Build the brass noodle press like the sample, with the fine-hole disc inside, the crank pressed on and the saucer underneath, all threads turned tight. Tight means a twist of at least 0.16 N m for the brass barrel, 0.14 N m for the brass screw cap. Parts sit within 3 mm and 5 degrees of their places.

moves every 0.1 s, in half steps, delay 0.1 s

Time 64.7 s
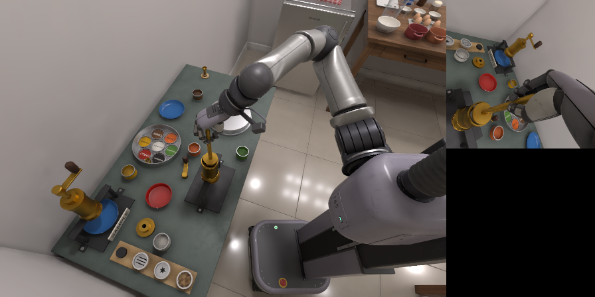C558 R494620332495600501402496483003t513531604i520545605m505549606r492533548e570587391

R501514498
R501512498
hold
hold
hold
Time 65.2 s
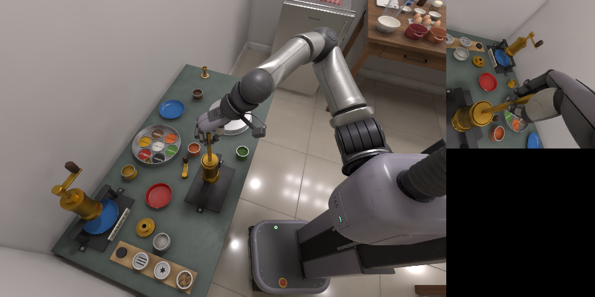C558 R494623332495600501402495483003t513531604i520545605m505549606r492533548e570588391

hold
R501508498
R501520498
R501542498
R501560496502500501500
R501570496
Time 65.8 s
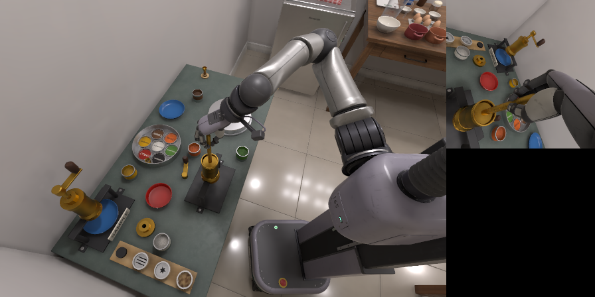C558 R494628332495600501402495483003t513531604i520545605m505549606r492533548e570589392

R501570496
R501556498
R501540498
R501524498
R501514496
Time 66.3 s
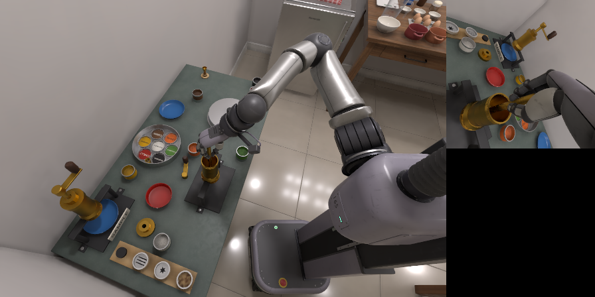C558 R494640332495600502402495483003t513531604i520545605m505549606r492533548e569593393

R501506496
hold
hold
R501500498t501508497i499496498m500496498r500499501
Rt500503499i500499499m500499499r500499500
Rt500499500i500501500m500501500r500501500
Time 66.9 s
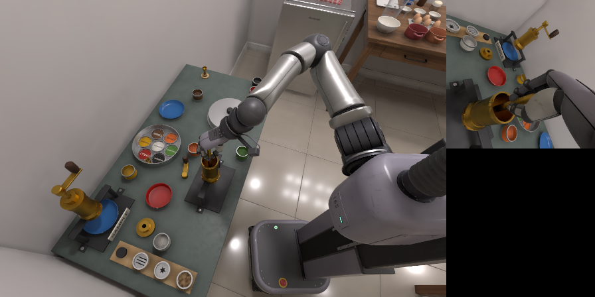C558 R494642332494600502402495483003t513531604i520545605m505549606r492532549e569593393

Rt500498500i500502500m500502500r500501499
Rt500496500i500503500m500503500
Rt500496500i500504500m500504500
Rt500491500i501513500m500509499r500500503
Ri500511501m500507500r500500505
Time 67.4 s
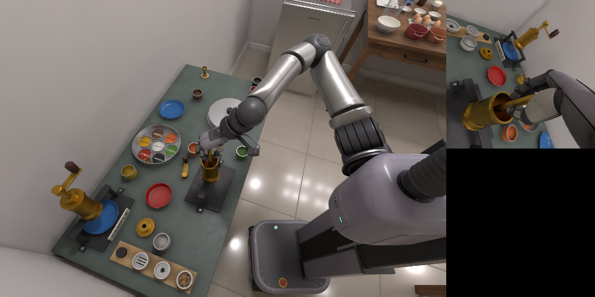C558 R494642332495600502402495483014t512526604i520551605m505554606r492533548e569593393

hold
Rr500500504
Rm501500500r500501503
Rt500500501
hold
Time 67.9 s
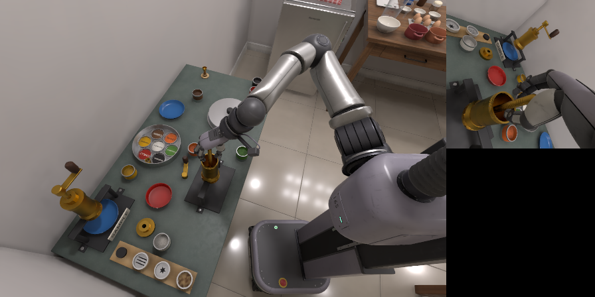C558 R494642332495600502402495483026t512520604i520559606m506559605r492534555e569593393

Rr500500501
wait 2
R501488498t500492500i500507500m500507500
R503472499t500489500i500511500m500511500
R501448498
R501428496
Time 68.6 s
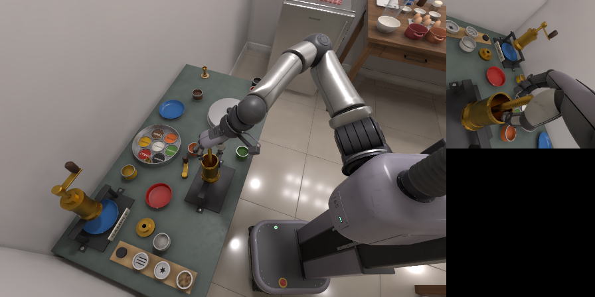C558 R494638332495600502402495483043t512512605i520568606m506568606r492534556e569592393

R501426492
R500438483
R493466461500502500500
R484494434500504500500
R471524408501510498500
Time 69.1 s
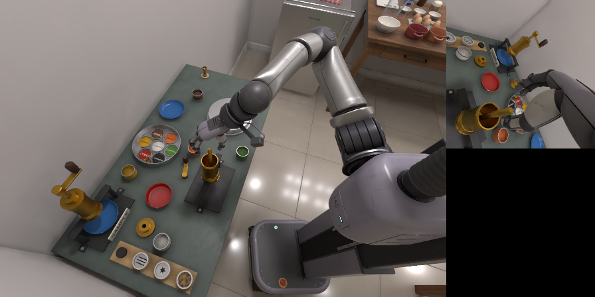C558 R493627327495600502401495484047t512510605i520570606m506570605r492534556e567584388

R456548389499516497500
R444566387499522497500e392462395
R434578392496526499500
R425586405496528499500
R417592415496528499500
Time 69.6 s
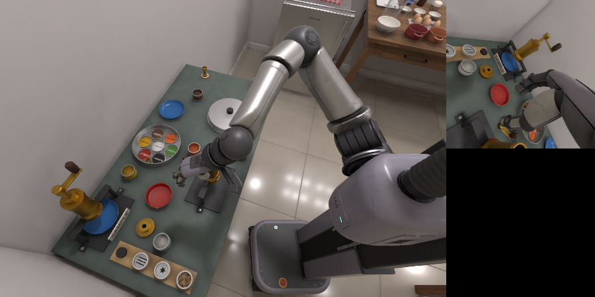C558 R481641305497600502400497500047t512510605i520570606m506570605r492534556e544577366

R410594427498528499500
R404596438498528499500
R399598451498528499500
R394600464498528499500
R393600477498526499500
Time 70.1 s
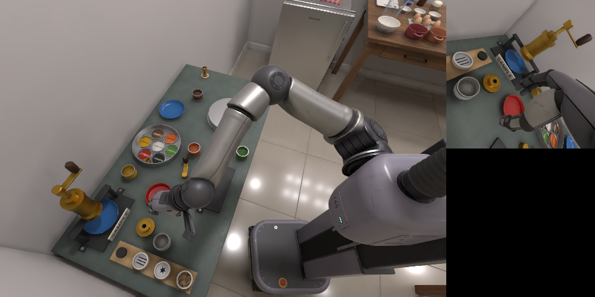C558 R460662292499600501402499520047t512510605i520570606m506570605r492534556e527589342

R396600486500524500500
R405592496500520500500
R422582503499514502500
R446562507499508502500
R469544508
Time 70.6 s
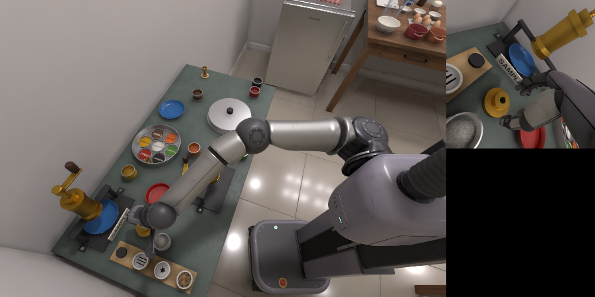C558 R441681290501600500406501533047t512510605i520570606m506570605r492534556e522611325

R486524508
hold
hold
hold
hold
hold
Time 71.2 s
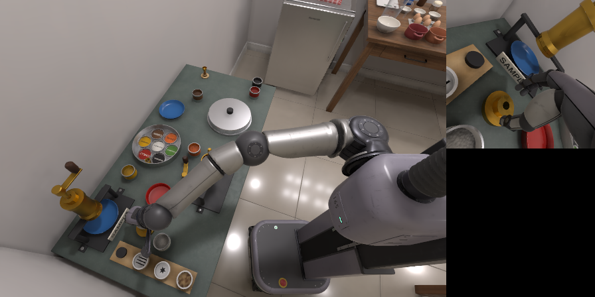C558 R439684291500600500406500534047t512510605i520570606m506570605r492534556e522615323

hold
R502498501
hold
R502498501
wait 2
R503504499
R503512499
R503522499
R503530499
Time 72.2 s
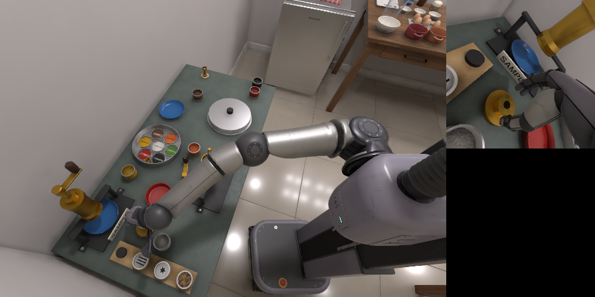C558 R439686291500600500406500534047t512510605i520570606m506570605r492534556e522617322

R501528498
R503524497
hold
R503506499
hold
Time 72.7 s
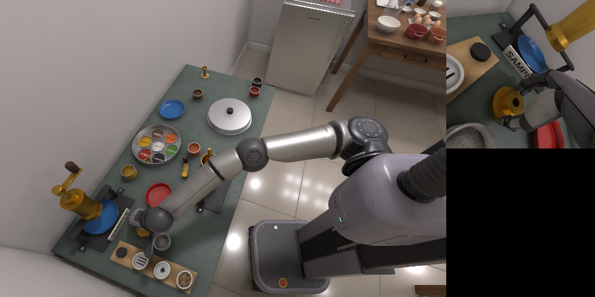C558 R439691291500600500406500534047t512510605i520570606m506570605r492534556e522620321

hold
hold
Rt500505500i500497500m500495500
Rt500506500i500496500
Rt500506500m500495500
Rt500505500i500494500m500494500
